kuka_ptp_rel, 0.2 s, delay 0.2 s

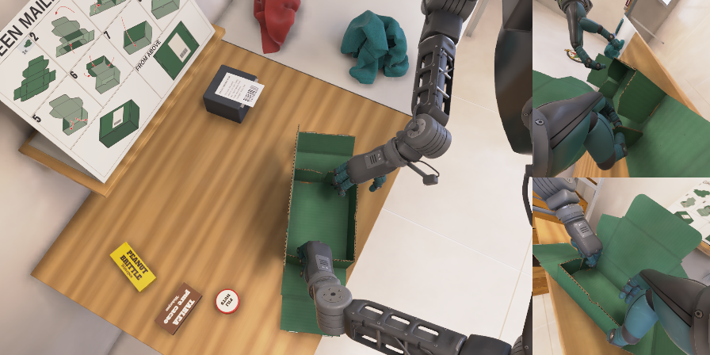R joints 14 19 -87 109 -25 -75 75, 257 79 105, 8 5 -100, 95 30 9, 59, tips 15 10 124, 21 84 125, 4 83 125, -13 84 122. L joints -19 41 -16 94 93 -41 -120, 354 253 36, 45 -12 -89, 1 99 -13, 0, tips 15 -36 105, 19 -49 109, 7 -46 61, -10 -43 55. Torso joints 552. Base. Camera 346 551 1138, 11 -41 -91, -98 -18 -4

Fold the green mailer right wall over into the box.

R: PTP_REL {A1 3.22, A2 4.64, A3 -0.29, A4 4.63, A5 2.73, A6 5.51, A7 -4.52}
R: GRIP(58.4)
L: PTP_REL {A1 -0.05, A2 0.05, A3 0.05, A4 0.01, A5 0.05, A6 -0.02, A7 -0.04}
